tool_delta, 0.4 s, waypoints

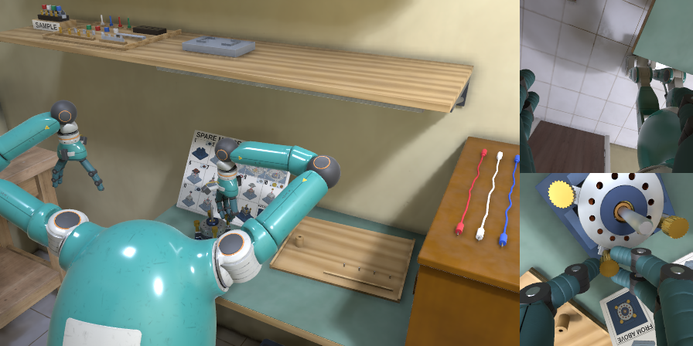R -103 828 1296, -2 100 5, -52 -5 85, 8, tips 0 -13 145, 12 12 147, -12 11 146. L -565 720 1312, 0 100 0, 98 0 -22, 126, tips 0 75 145, 12 -74 147, -12 -74 147. Camera 1815, 0 46 89, 100 0 0

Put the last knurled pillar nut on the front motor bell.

R500500505500500500492t500508497i500494498m500494498 L500500500
